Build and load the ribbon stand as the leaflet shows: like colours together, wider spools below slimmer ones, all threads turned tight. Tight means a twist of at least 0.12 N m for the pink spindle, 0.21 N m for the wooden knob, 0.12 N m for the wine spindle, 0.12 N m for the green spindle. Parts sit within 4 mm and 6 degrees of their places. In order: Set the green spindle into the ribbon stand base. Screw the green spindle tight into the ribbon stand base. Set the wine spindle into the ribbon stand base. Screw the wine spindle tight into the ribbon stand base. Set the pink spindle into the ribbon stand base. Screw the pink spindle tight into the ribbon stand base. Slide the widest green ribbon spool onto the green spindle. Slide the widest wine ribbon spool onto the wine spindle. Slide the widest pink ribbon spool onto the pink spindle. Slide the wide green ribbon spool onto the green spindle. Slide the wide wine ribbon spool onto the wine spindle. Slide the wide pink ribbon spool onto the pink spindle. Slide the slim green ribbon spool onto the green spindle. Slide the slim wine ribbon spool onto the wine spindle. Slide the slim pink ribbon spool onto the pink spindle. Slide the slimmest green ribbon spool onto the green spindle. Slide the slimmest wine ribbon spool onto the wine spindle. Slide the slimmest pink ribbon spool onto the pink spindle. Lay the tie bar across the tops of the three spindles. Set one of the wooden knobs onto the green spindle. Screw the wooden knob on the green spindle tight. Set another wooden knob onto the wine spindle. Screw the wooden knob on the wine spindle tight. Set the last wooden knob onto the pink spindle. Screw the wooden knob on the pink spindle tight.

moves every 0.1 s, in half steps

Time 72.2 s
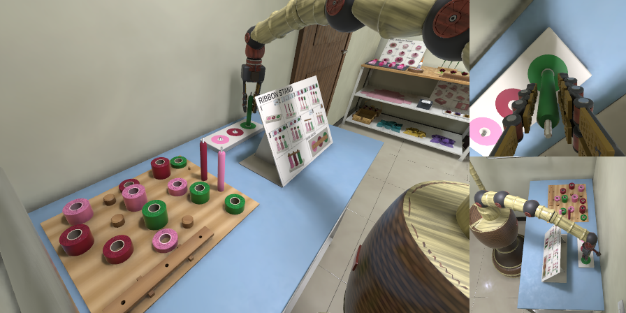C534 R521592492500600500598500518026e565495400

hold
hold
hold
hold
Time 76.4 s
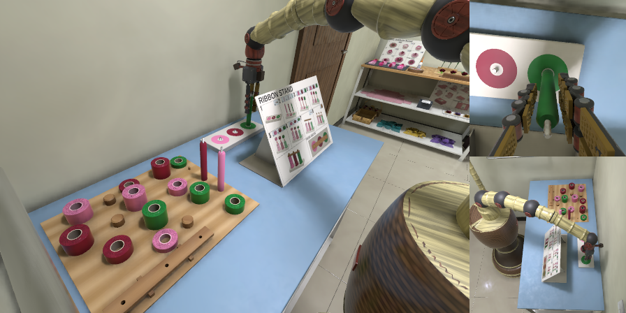C534 R521593492500600500544500590030e565495400

R500494496501374502500
R500494496501374502500
R502494495500374500500
R503496496500374500500
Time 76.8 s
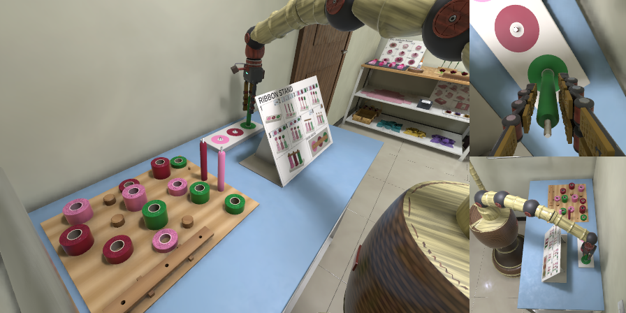C534 R521592492500600500457500590030e565495400

R503496496500374500500
R503496496500374500500
R502496495500372500500
R500496496500372500500
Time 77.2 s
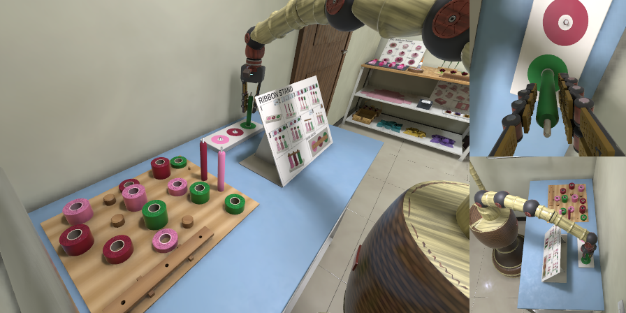C534 R521592492500600500403500523030e565495400

R500496496500374500500
R503496496500374500500
R503496496500374500500
R503494496500374500500
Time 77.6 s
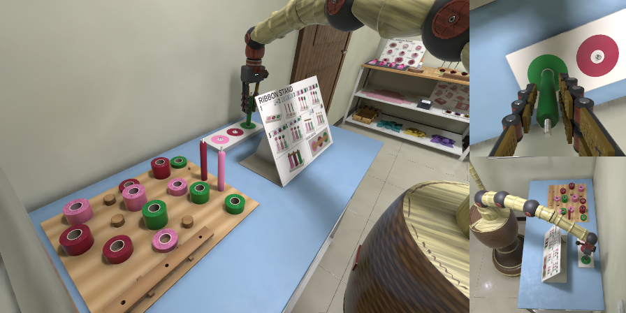C534 R521593492500600500421500439030e565495400

R500494496500374500500
R500496496500374500500
R502496495500374500500
R503496496500374500500
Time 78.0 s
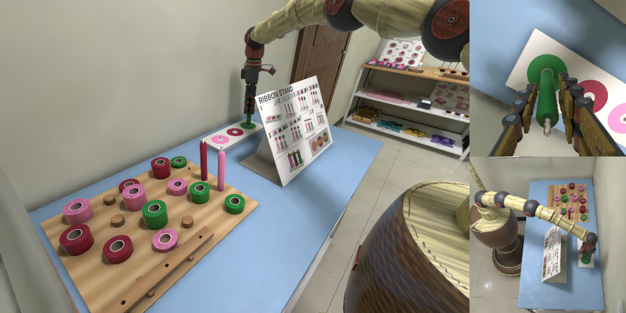C534 R521592492500600500498500400030e565495400

R503494496501374502500
R503496496500374500500
R502496495500374500500
R500496496500374500500
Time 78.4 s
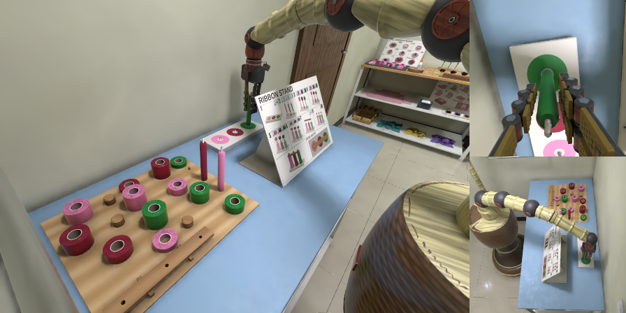C534 R521593492500600500577500436030e565495400

R500496496500374500483
R501496497500372500500
R502496495500380500500
R503494496501424502500
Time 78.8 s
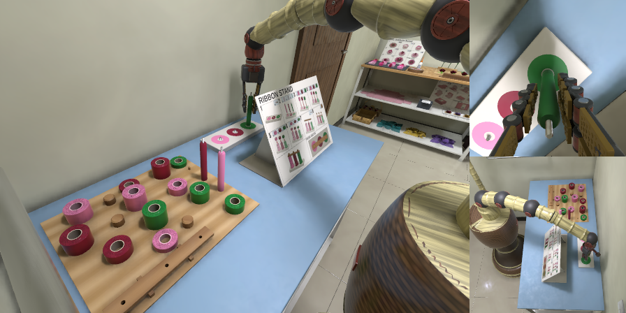C534 R521593492501600500599499515026e565495400

R502494495501470502500
Re498536505
hold
hold
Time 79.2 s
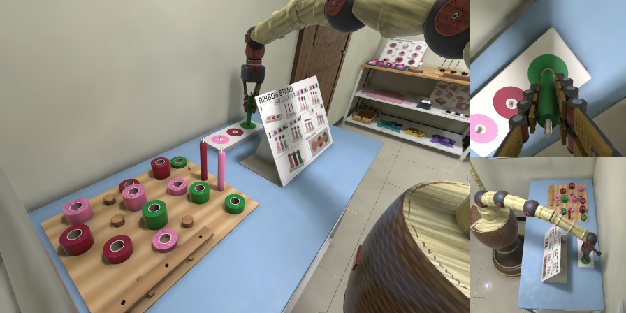C534 R521592492500600500598500521019e566495400

R503496496500500500500
R503496496500500500490
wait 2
R500496496500550500500
R500496496500600500500
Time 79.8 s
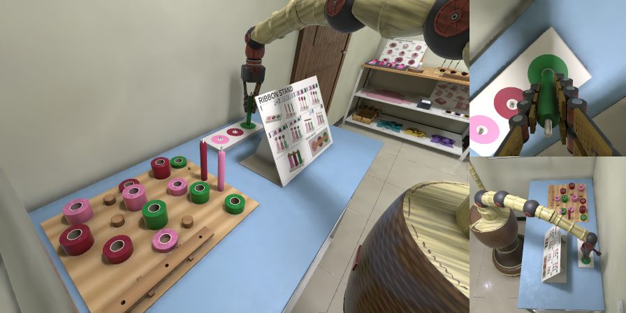C534 R521592492500600500600500509019e566495400

R500496496500624500500
R502496495500626500500
R502496495500626500500
R502496495500626500500
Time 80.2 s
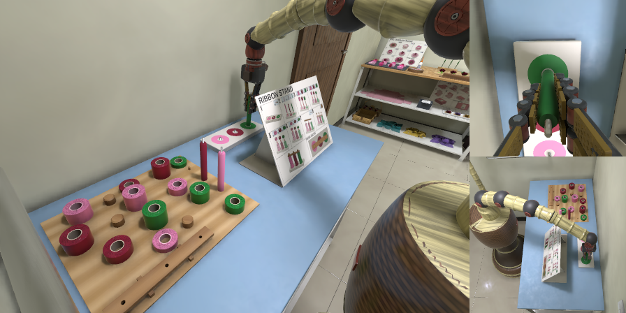C534 R521593492500600500570500429018e566495400

R502496495500626500500
R502496495500626500500
R502496495500626500500
R500496496500626500500
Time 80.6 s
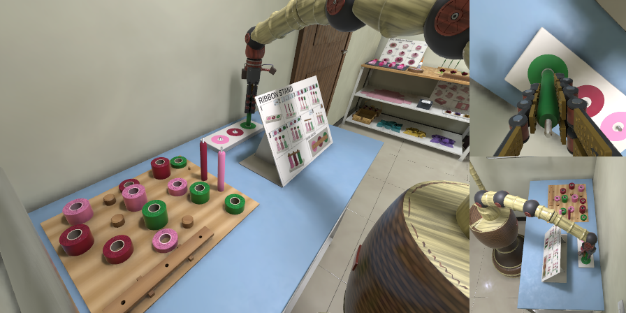C534 R521593492500600500489500401018e566495400

R500496496500628500500
R500496496500628500500
R500496496500626500500
R500496496500626500500
